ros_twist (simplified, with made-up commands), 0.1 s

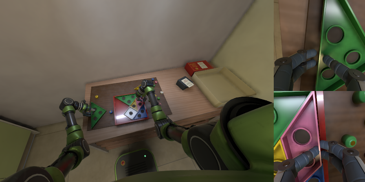R 573 -196 47, -1 -18 -98, -5 -98 18, 0, tips 0 -7 144, 12 7 146, -12 7 146. L 561 291 33, 0 -8 -100, 2 -100 8, 12, tips 0 15 145, 12 -14 146, -12 -13 146. Base. Camera 106 -18 868, 58 -15 -80, -25 -97 0

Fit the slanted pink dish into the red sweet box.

right_twist: {linear: {x: 0.000, y: 0.000, z: 0.000}, angular: {x: 0.00, y: 0.00, z: 0.00}}
right_gripper: {position: 0.000}
right_thumb: {thumb_x: 0.000, thumb_y: -0.056, thumb_z: 0.035}
right_index: {index_x: 0.000, index_y: 0.050, index_z: 0.035}
right_middle: {middle_x: 0.000, middle_y: 0.050, middle_z: 0.035}
left_twist: {linear: {x: 0.000, y: 0.000, z: 0.000}, angular: {x: 0.00, y: 0.00, z: 0.00}}
left_gripper: {position: 0.010}
left_thumb: {thumb_x: 0.000, thumb_y: -0.013, thumb_z: -0.003}
left_index: {index_x: 0.000, index_y: 0.020, index_z: 0.000}
left_middle: {middle_x: 0.000, middle_y: 0.015, middle_z: 0.001}
cmd_vel: {linear: {x: 0.000, y: 0.000}, angular: {z: 0.00}}
